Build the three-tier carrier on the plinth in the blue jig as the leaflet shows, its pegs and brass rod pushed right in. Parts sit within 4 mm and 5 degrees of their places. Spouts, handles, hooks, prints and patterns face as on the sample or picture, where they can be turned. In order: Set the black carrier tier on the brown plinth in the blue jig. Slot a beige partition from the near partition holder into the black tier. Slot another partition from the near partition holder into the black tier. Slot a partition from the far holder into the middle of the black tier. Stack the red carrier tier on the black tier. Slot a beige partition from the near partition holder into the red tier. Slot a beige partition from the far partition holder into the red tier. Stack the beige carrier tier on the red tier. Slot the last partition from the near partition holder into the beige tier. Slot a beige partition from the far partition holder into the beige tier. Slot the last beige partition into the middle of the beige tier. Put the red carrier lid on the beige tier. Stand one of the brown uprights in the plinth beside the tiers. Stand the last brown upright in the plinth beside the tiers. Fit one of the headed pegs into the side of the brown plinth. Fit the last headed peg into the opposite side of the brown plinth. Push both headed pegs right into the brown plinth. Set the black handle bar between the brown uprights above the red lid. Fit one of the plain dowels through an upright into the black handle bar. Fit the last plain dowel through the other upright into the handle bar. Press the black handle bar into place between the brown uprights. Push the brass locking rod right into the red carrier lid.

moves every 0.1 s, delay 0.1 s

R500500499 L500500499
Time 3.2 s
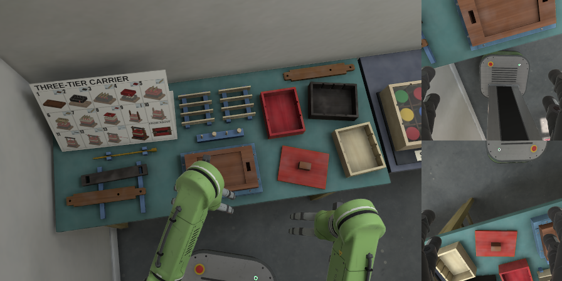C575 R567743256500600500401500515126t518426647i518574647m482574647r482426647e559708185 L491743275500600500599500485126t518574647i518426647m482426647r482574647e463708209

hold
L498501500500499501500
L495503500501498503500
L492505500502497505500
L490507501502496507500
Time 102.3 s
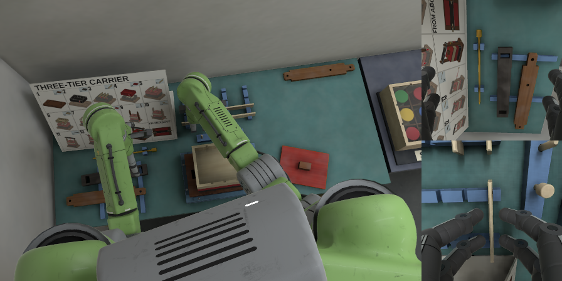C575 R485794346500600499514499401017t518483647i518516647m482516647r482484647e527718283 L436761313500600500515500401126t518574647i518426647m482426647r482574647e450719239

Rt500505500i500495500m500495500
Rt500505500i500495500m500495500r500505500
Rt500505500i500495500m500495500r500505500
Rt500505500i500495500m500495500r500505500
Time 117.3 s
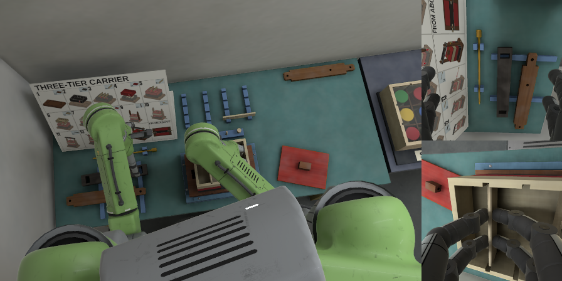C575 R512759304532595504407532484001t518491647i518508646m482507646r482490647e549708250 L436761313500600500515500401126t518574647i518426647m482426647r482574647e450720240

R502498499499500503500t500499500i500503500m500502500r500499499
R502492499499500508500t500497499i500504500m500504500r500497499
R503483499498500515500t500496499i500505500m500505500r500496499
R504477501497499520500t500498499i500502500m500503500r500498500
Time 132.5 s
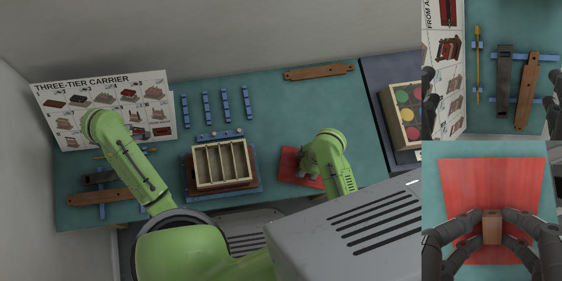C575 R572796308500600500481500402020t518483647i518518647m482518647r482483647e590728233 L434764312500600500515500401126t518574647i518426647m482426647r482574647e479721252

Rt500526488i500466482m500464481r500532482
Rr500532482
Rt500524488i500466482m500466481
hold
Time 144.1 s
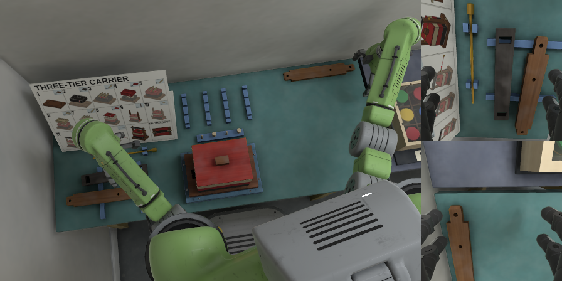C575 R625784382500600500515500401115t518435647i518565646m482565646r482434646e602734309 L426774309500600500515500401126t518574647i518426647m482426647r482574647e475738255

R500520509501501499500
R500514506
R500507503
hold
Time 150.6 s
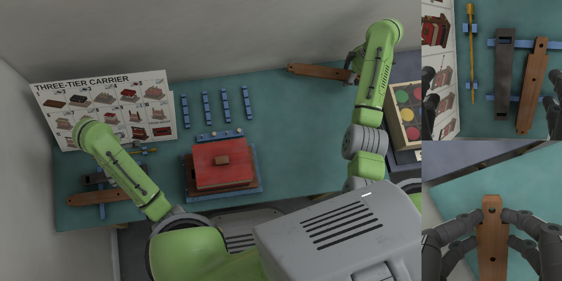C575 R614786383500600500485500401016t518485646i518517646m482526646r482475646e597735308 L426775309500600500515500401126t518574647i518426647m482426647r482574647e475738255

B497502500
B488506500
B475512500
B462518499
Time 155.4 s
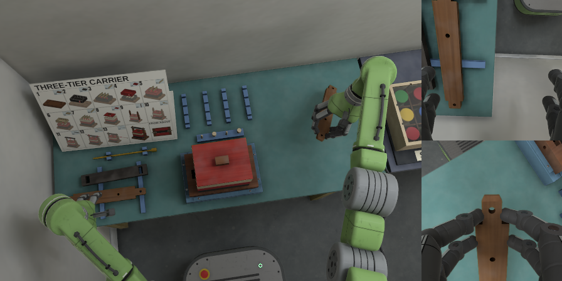C575 R580767330467589470413484547016t518485646i518517646m482525646r482475646e584705274 L411775263500600500515500401126t518574647i518426647m482426647r482574647e460739209

R484487498492522507500e504500497 Le499501501
R485486498493522507500e504500494 Le499502501
R485487497493523507500e503505490
R485486497493523507500e502508488
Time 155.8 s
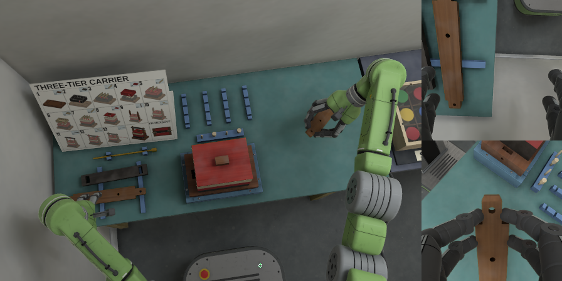C575 R573761330449582475436484575016t518485646i518517646m482525645r482475646e586705271 L411775263500600500515500401126t518574647i518426647m482426647r482574647e460739209

R485487496492522507500e501511486
R485487495492522507500e499514483
R486487494493523507500e498517479
R486487493493522507500e497517477
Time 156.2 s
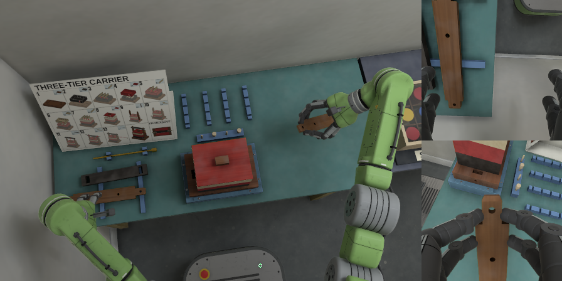C575 R566755329435574486466488593016t518485646i518517646m482525645r482475646e586709264 L411775263500600500515500401126t518574647i518426647m482426647r482574647e460739209

R482484490492515512500e498512482 Le500497500
R477480487493507517500e499506489
R476478484494502520500
R475478481494501522500e497505488
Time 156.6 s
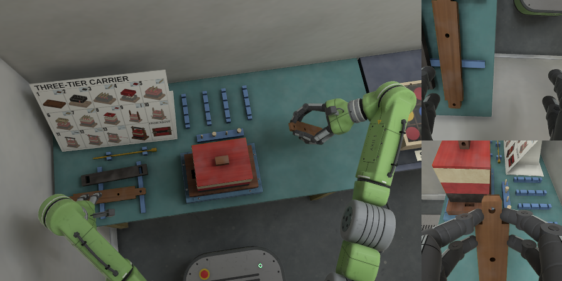C575 R557747325420559492486494599016t518485646i518517646m482525645r482475646e585714256 L411775263500600500515500401126t518574647i518426647m482426647r482574647e460738209

R474477478494500522500e495511485
R473477476495499521500e493514482
R473480477495499520500e491512482
R473485479495499520500e491511484
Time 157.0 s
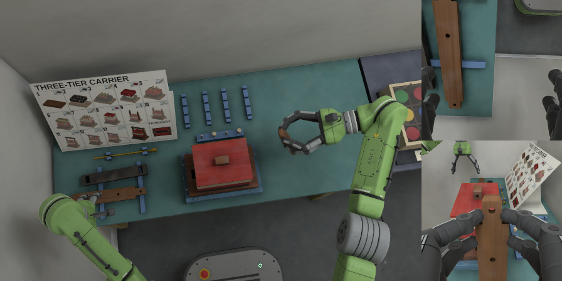C575 R545737316406531490488498599016t518485646i518517646m482525645r482475646e582718249 L412775263500600500515500401126t518574647i518426647m482426647r482574647e460739209

R474492483497499517500e491510486
R476498486499498513500
R478500488499498510500
R480500489499499508500e492514490
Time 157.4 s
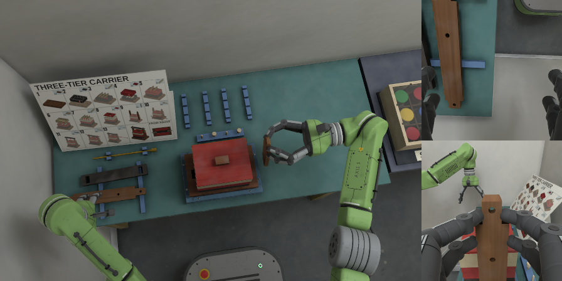C575 R534734309401509487487499599016t518485646i518517646m482525645r482475646e578722243 L411775263500600500515500401126t518574647i518426647m482426647r482574647e460739209

R485499491500499506500e494513492
R490499494500499504500e496509496 Le500500501
R495499497e498502498
R499500498500500501500
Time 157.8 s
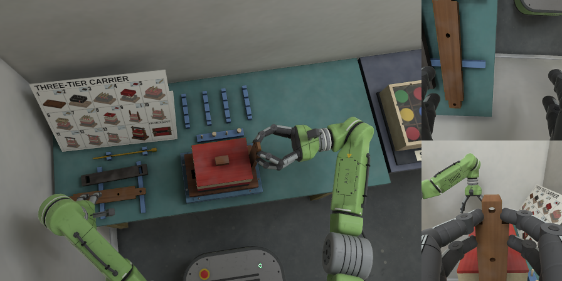C575 R528733306401501486486499599016t518485646i518517646m482525645r482475646e576727239 L411775263500600500515500401126t518574647i518426647m482426647r482574647e460739209

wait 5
R501499499
hold
hold
R500502498
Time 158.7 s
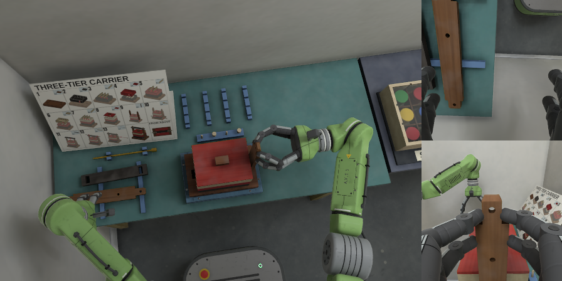C575 R528733306401501486486499599016t518485646i518517646m482525645r482475646e576727239 L411775263500600500515500401126t518574647i518426647m482426647r482574647e460739209

R500504498500501500500
R500505499
R500506499
R500506499
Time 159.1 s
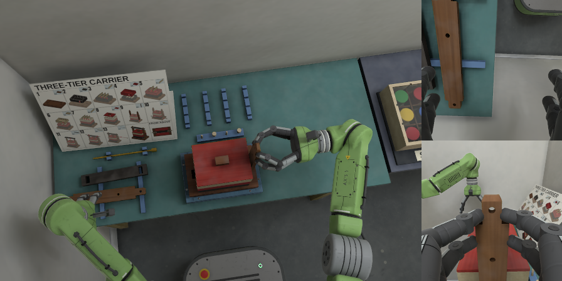C575 R528735306401501487487499599016t518485646i518517646m482525645r482475646e576728238 L411775263500600500515500401126t518574647i518426647m482426647r482574647e460739209

R500508498
hold
hold
Rt500523489m500468487r500532486
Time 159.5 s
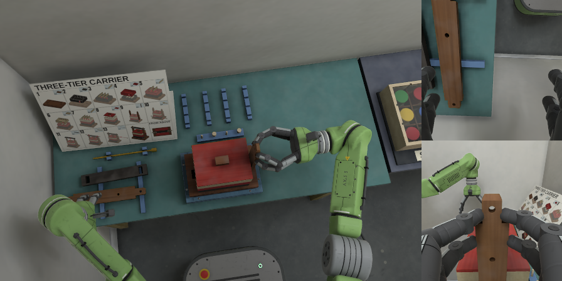C575 R528735305401500487487498599016t519485646i518517646m482525645r482475646e576728239 L411775263500600500515500401126t518574647i518426647m482426647r482574647e460739209

hold
R501507499
R501504499
R500501499
R498499499
R497498499
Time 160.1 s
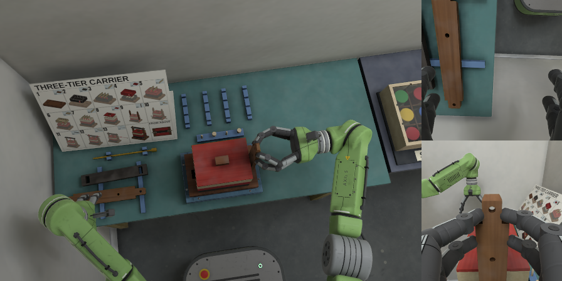C575 R528735306401500487487499599016t519485646i518517646m482525645r482475646e576728239 L411775263500600500515500401126t518574647i518426647m482426647r482574647e460739209

R498500498
R500504498
R500506498
R500505498
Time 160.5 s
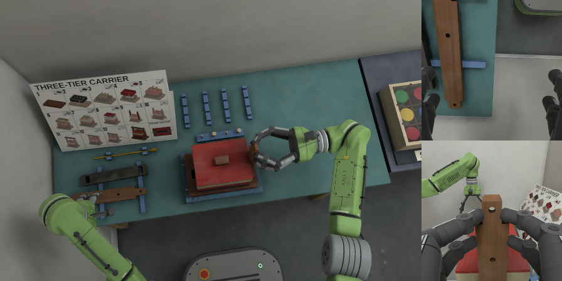C575 R527736306401501487487499599016t519485646i518517646m482526646r482475646e575728238 L411775263500600500515500401126t518574647i518426647m482426647r482574647e460739209

hold
hold
hold
R501507499
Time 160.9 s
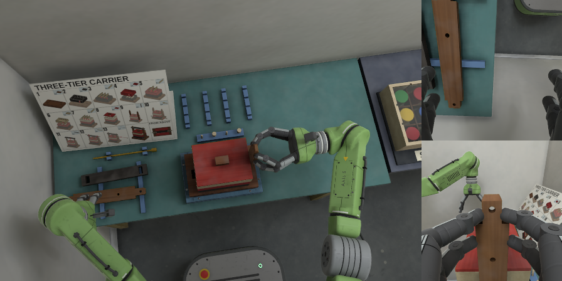C575 R527736305401500487487498599016t519485646i518517646m482526646r482475646e575729238 L411775263500600500515500401126t518574647i518426647m482426647r482574647e460739209

R502511499
R502515499
R502516499
R502516499
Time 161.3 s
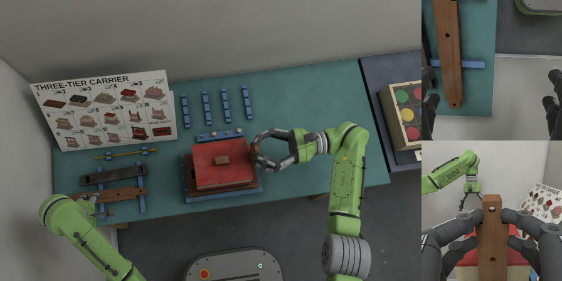C575 R528739306401500487487498599016t519485646i518517646m482526646r482475646e576730239 L411775263500600500515500401126t518574647i518426647m482426647r482574647e460739209

R502514499
R501514498
hold
hold
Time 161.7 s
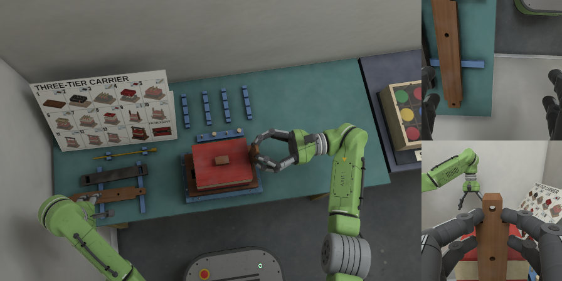C575 R528741306401499487487497599016t519485646i518517646m482526646r482475646e576730240 L411774262500600500515500401126t518574647i518426647m482426647r482574647e460739209

R501510498
R501506498
R500503498
R500500498t499517492i500475489m500475491r500525491
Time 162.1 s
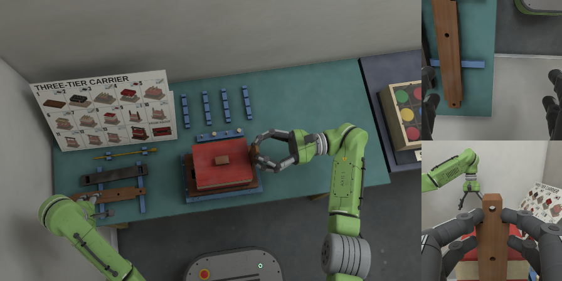C575 R528741306401500487487498599016t519485646i518517646m482526646r482475646e576730239 L411775263500600500515500401126t518574647i518426647m482426647r482574647e460739209

R501500498t500506498i500491497m500491498r500509498
Rt501500500i500501500m500501500r500499500
Rt501499500i500501500m500501500r500499500
Rt500498500i500501500m500501500r500498500
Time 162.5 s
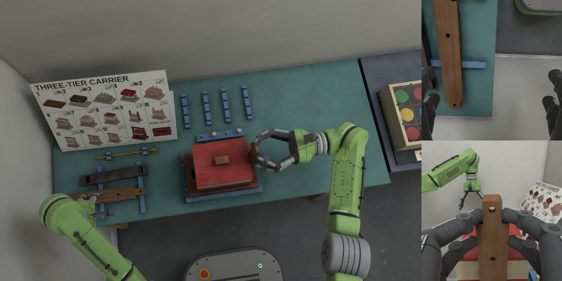C575 R528741306401500487487499599018t519484646i518518646m482527646r482474646e576730239 L411775263500600500515500401126t518574647i518426647m482426647r482574647e460739209

Rt500498500i500501500m500501500r500498500
R500500499t500493500i500507500m500505500r500495500
Rt500485500i500514500m500512500r500489500
Rt499485500i500514500m500512500r500489500
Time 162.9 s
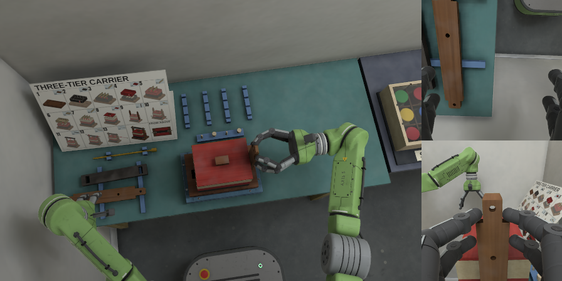C575 R528741306401501487487499599025t519480646i518521646m482530646r482471646e576730239 L411775263500600500515500401126t518574647i518426647m482426647r482574647e460739209

Rm500507500r500493500
Rt499495500m500501500r500499500
Rm500497500r500502500
Rm500496500
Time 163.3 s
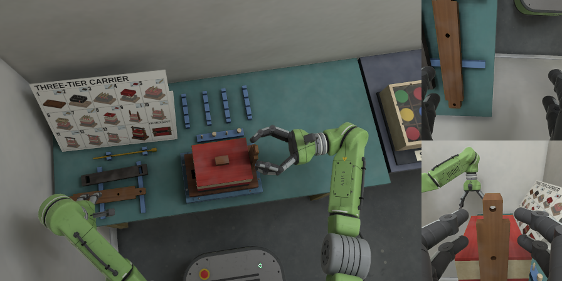C575 R528741306401501487487499599054t518465646i518535646m482540646r482462646e576730239 L411775263500600500515500401126t518574647i518426647m482426647r482574647e460739209

Rm500496500r500502500
hold
hold
R505500499500501496500 L503501502t500494500i500506500m500506500r500494500
R511500500501503490500 L506502505500500501500t500489500i500511500m500511500r500489500
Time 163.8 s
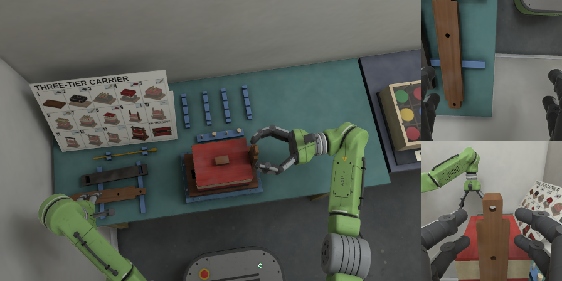C575 R528741306401501487487499599055t518465646i518535646m482536646r482464646e576730239 L411775263500600500515500401126t518574647i518426647m482426647r482574647e460739209

R518500502503504482500 L512504511500500502500t500489500i500511500m500511500r500488500e505500502
R522501504507503475500t500502500i500497500m500498500r500502500e503491498 L517506516500501503500t500491500i500511500m500511500r500489500e506498501
R521502507518494476500t500508500i500492500m500492500r500508500e504492512 L520507519500501504500t500494500i500511500m500511500r500489500e507497502
R517505510527484481500t500512500i500488500m500488500r500512500 L521509521500501504500t500495500i500511500m500511500r500489500e506499503
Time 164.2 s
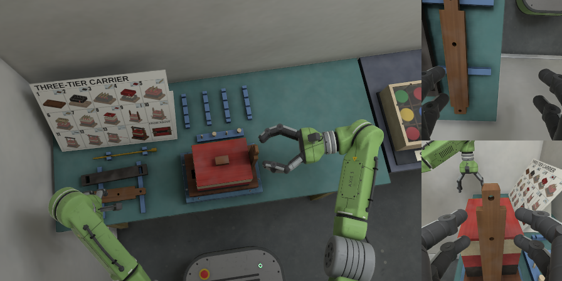C575 R535742307404526492491497600054t518465646i518535646m482535646r482465646e577727237 L416776268497600500515500401106t518561647i518439647m482439647r482560647e462739210

R514506513531478484500t500512500i500488500m500488500r500512500 L521509523500501504500t500495500i500511500m500511500r500489500e505502505
R513507513532477484500t500503499i500496499m500496499r500504499e500482522 L521510523500501504500t500493500i500511500m500511500r500489500e504505508
R511505511532477483500t500510497i500485496m500485496r500515496e497481514 L520512521500501503500t500492500i500511500m500511500r500489500e504506508
R509504508532477483500t500502500i500498500m500497500r500503500 L519514518500500503500t500491500i500511500m500511500r500489500
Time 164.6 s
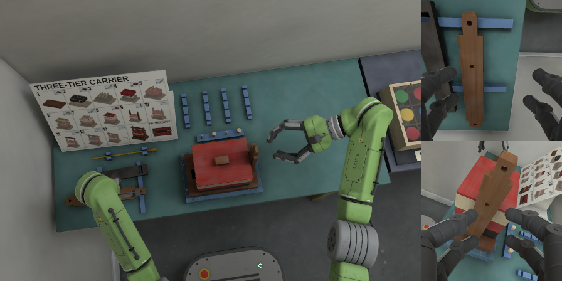C575 R542746312418555484459462583030t518477646i518523646m482524646r482476646e578722247 L425781278491600499513500401085t518554647i518453647m482453647r482547647e464739212

R510505507532477486500t500506499i500491498m500492498r500509498e495498502 L517517515500500502500t500491500i500511500m500511500r500490500
R511506509532476490500t500498502i500504502m500504502r500497502e497501501 L514517513t500491500i500505500m500505500r500495500e501503505
R513508511530473498500m500503502 L509514509t500492500i500504500m500504500r500496500
R515509513528470505500e507502510 L505509505
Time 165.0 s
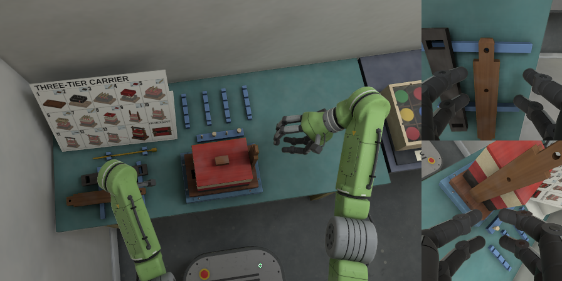C575 R547749317436576491427444539018t518482645i518516645m482517645r482484645e576720248 L432788285488599498513500401062t518542647i518465647m482465647r482536647e465741215

R517511515527469508500r500498501e510496513 Lt500495499i500511498m500511498r500489498
R518512515527469508500e511497515 Lt500498500i500501500m500501500r500499500
R517511514526471508500e511502517 Lt500496499i500504499m500504499r500497499
R515508513524474507500 L500499499t500497500i500496500m500496500r500504500
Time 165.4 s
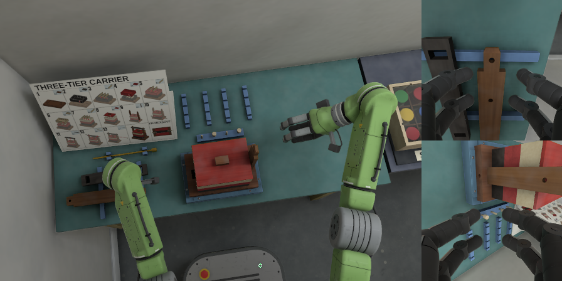C575 R554754323433574491429433480024t518480647i518520647m482520647r482480647e580719254 L433791287488599498513500401049t518536646i518471646m482471646r482529646e465741215

R510506509518482505500e507502513 Lt500498500i500497500m500497500r500503500
R506503505511489503500e504498507
R502501501505495501500e502498504
R500499499502498500500
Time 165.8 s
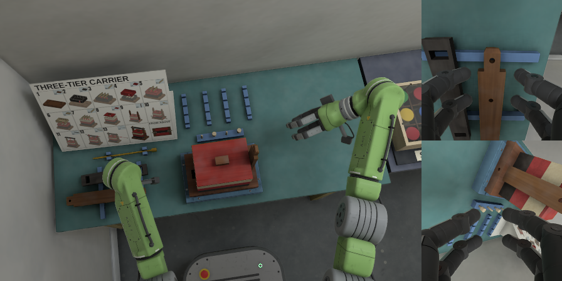C575 R559757328430570490446438444024t518480647i518520647m482520647r482480647e583720259 L433790287488599498513500401050t518533646i518467646m482467646r482533646e465742215

hold
hold
L500504498
L500508498
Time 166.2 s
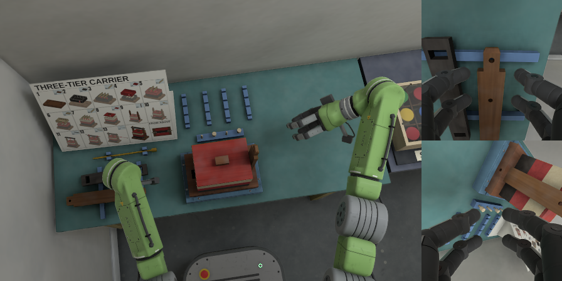C575 R559757328430570490447438442024t518480647i518520647m482520647r482480647e583719260 L433790287488599498513500401050t518533646i518467646m482467646r482533646e465742215

L500514498
L500517498
L500514498
L500508499t500497500i500502500m500502500r500498500
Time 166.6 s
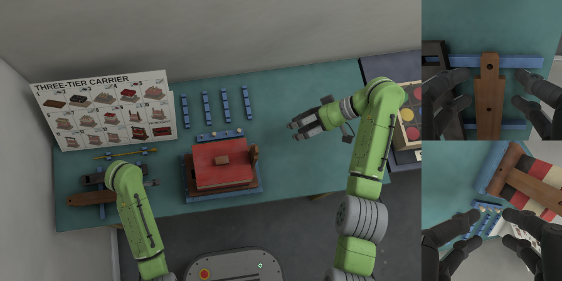C575 R559757328430570490447438442024t518480647i518520647m482520647r482480647e583719260 L433796286488599498513500401050t518533646i518467646m482467646r482533646e466744215

L500505499t500495500i500504500m500505500r500495500
hold
Lm500505500r500496500
Lt500495500i500504500m500505500r500495500
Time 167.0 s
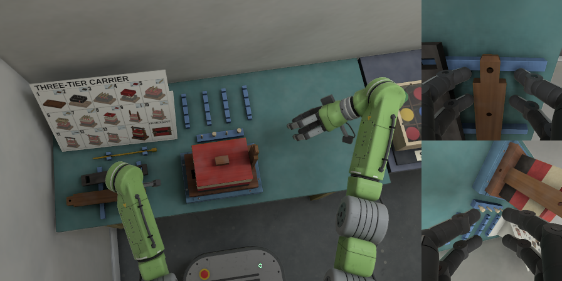C575 R559757328430570490447438442024t518480647i518520647m482520647r482480647e583719260 L433797286488599499513500401048t518533647i518469646m482470646r482530646e466744215

hold
Li500504501m500504500r500496500
Lm500499500r500501500
Lt500494500i500504501
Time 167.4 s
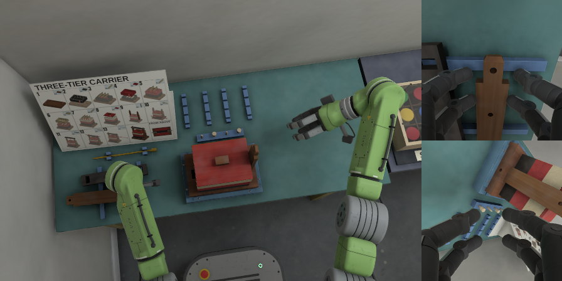C575 R559757328430570490447438442024t518480647i518520647m482520647r482480647e583719260 L433797286488599498513500401046t518532647i518470646m482474647r482527647e466744215

Li500505500
Lt500494500
Lt500494500i500505500
L500506498i500505500
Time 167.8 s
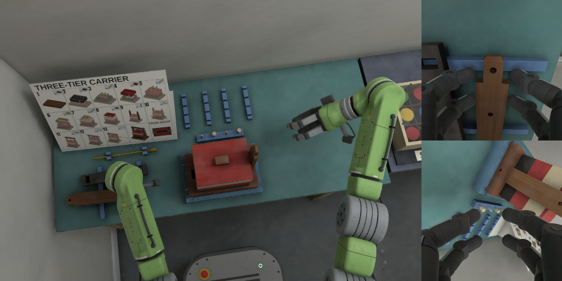C575 R559757328430570490447438442024t518480647i518520647m482520647r482480647e583719260 L433797286488599499513500401040t518529647i518473647m482472647r482528647e466744215

Lt500494499i500505500
Lt500494499i500505500
Li500505500
Lt500495500
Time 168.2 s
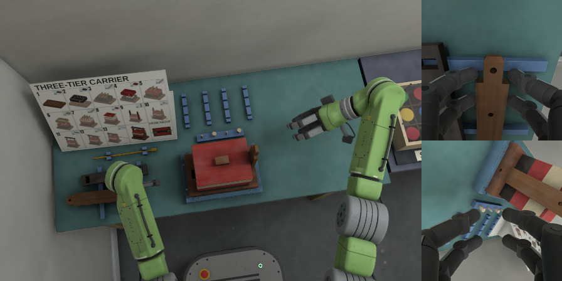C575 R559757328430570490447438442024t518480647i518520647m482520647r482480647e583719260 L433797286488599499513500401033t518525647i518477646m482472647r482528647e466744215

Li500505500
Lt500495500
Lt500495500i500505500
Lt500495500i500504500
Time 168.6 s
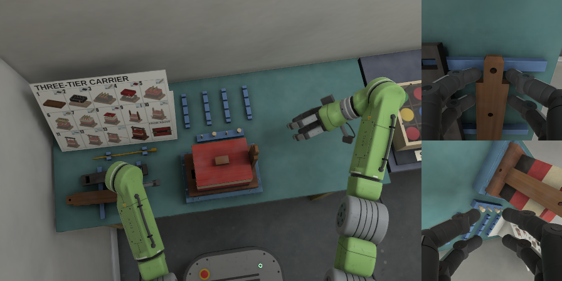C575 R559757328430570490447438442024t518480647i518520647m482520647r482480647e583719260 L433797286488599499513500401027t518523647i518480646m482472647r482528647e466744215

Lt500495500i500504500
Lt500494500i500504500
Li500504500
Li500504500
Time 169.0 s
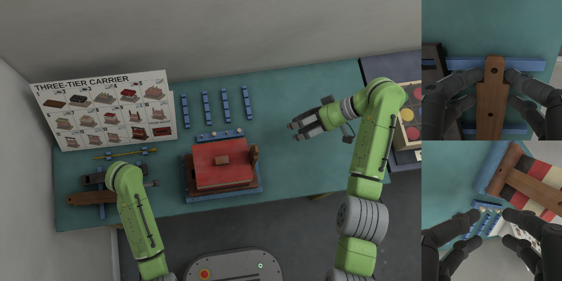C575 R559757328430570490447438442024t518480647i518520647m482520647r482480647e583719260 L434797286489599498513499401022t518522647i518484646m482472647r482528647e466744215

Lt500493499i500505500
R499500500 Li500499500
Lt500494498i500506498m500506499r500494499
Lt500485494i500518492m500520494r500480494
Lt500477490i500530484m500531488r500469488
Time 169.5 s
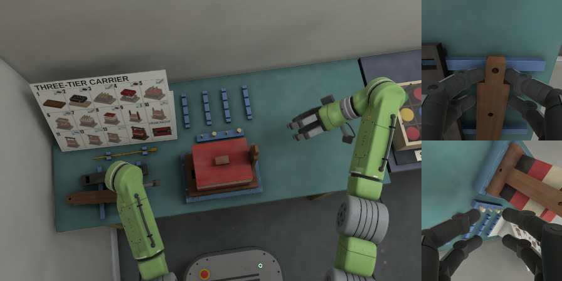C575 R559757328430570490447438442024t518480647i518520647m482520647r482480647e583720260 L434797286489599498513499401019t518521647i518485646m482473646r482528647e465744215

Lt500476489i500533481m500532486r500467486
Lm500530487
hold
Lr500469488
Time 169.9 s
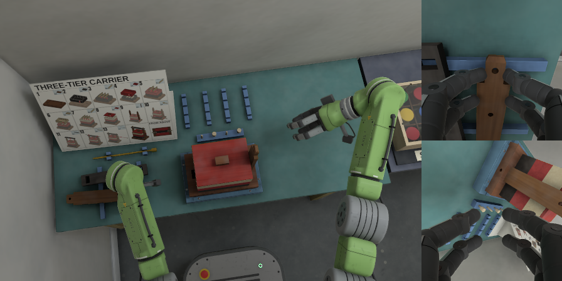C575 R559757328430570490447438442024t518480647i518520647m482520647r482480647e583719260 L433797286488599498513500401016t518519646i518487646m482477645r482525645e466744215

hold
Lm500526489r500472489
L500505498
L500499497
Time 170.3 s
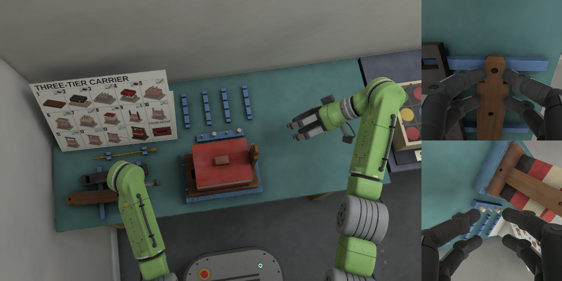C575 R559757328430570490447438442024t518480647i518520647m482520647r482480647e583719260 L433797286486599499513500401016t518518646i518487646m482479644r482523644e466744215

L500491498500500497500
L500478502502500492500
L499467505503500487500e489488512
L500461509504500482500e484483517
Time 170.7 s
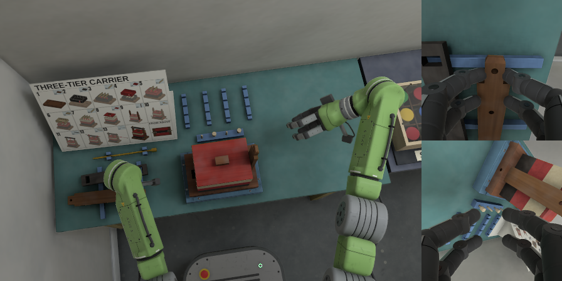C575 R559757328430570490447438442024t518480647i518520647m482520647r482480647e583719260 L434793287491600499513500401016t518518646i518487646m482479645r482523645e465742215

L500459513504501479500
L499459514505501478500
L499461513505501477500
L501461513505501477500i500533480m500525489r500471488
